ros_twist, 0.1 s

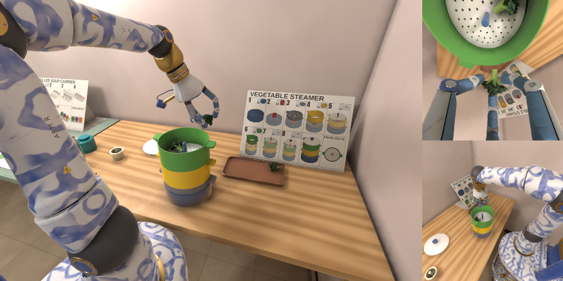R 461 -49 274, 23 -37 -90, 97 7 22, 36, tips 0 -25 146, 22 13 146, -24 14 146. Base. Camera -88 -261 540, 81 29 -51, 32 -95 -3

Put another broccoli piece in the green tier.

twist: {linear: {x: -0.095, y: 0.100, z: -0.018}, angular: {x: -0.17, y: -0.10, z: 0.02}}
gripper: {position: 0.021}
thumb: {thumb_x: 0.000, thumb_y: 0.000, thumb_z: 0.000}
index: {index_x: 0.000, index_y: 0.000, index_z: 0.000}
middle: {middle_x: 0.000, middle_y: 0.000, middle_z: 0.000}
cmd_vel: {linear: {x: 0.000, y: 0.000}, angular: {z: 0.00}}
